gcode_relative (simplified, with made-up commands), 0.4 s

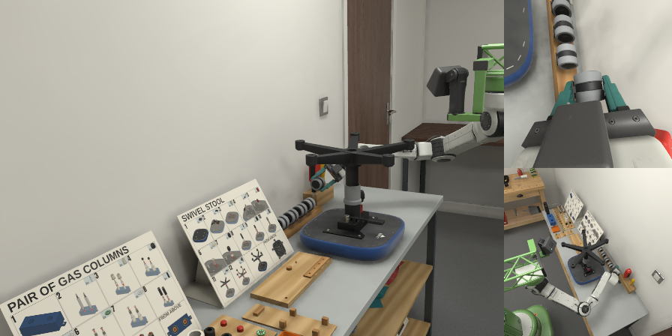R 1013 20 143, 57 64 -52, 67 1 74, 54. Base. Camera 180 1740 729, 55 -80 -25, -83 -55 -6

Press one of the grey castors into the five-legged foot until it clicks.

G91 G1 X-6.6 Y-13.0 Z93.8 A0.0 B0.0 C0.0 S43.9
